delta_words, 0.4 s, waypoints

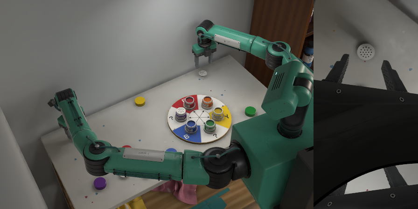R 175 1386 1580, 0 100 0, 93 0 38, 63. L -421 1395 1166, 1 100 0, 61 -1 79, 63. Base. Camera 1465, -3 73 68, 100 4 0

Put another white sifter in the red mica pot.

R left 1 tipaway 0 L down 50 B500500500
